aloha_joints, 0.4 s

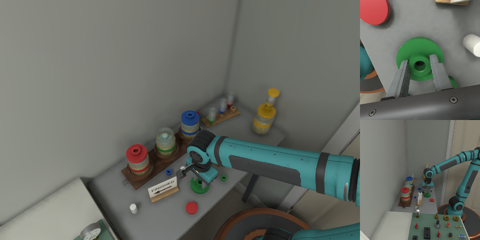R joints -7 -20 134 0 66 102, 417 44 809, 0 0 -100, 100 -9 0, 32. Camera 194 389 1595, 46 -50 -73, -75 -67 -2
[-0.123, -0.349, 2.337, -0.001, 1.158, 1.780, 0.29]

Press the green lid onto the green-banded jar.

[-0.118, -0.365, 2.239, -0.001, 1.271, 1.776, 0.20]
